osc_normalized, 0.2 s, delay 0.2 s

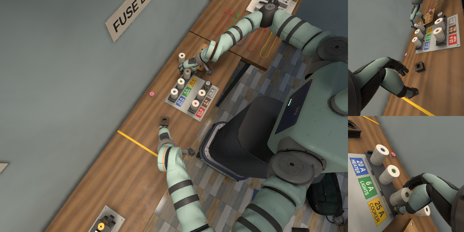R 543 -66 74, -1 -1 -100, 93 38 -1, 46, tips 12 10 104, 18 69 105, 3 69 105. L 450 301 151, 0 0 -100, -76 65 0, 46, tips 13 -10 104, 18 -69 105, 4 -69 105. Base. Camera 370 397 860, 14 -27 -95, -86 -51 2

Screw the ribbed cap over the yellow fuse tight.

[0.000, 0.000, 0.003, -0.003, -0.003, 0.619, -0.16, 0.000, 0.000, 0.000, 0.000, 0.000, 0.000, 0.000, 0.000, 0.000, 0.000, 0.000, 0.000, 0.000, 0.000, 0.000, -0.14, 0.000, 0.000, 0.000, 0.000, 0.000, 0.000, 0.000, 0.000, 0.000, 0.000, 0.000, 0.000]
